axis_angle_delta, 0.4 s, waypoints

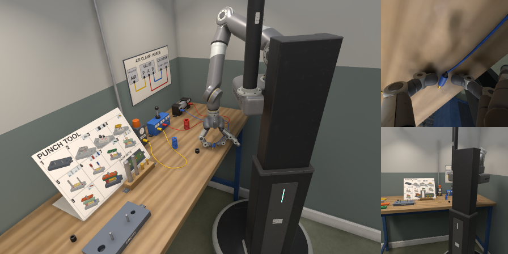R 138 266 4, -19 0 -98, -1 -100 0, 26, tips 0 -26 157, 30 124 157, 0 24 159, -30 125 157. Base. Camera -840 387 693, 87 0 -50, -3 -100 -6

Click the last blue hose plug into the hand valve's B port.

position: 0.1 0.0 -0.4; rotation: -0.48 -0.05 -0.88 0.1; gripper: 1.8; thumb: 0.0 0.4 0.1; index: 0.0 0.0 0.0; middle: 0.0 -0.4 0.1; ring: 0.0 0.0 0.0
base: 0.0 0.0 0.0
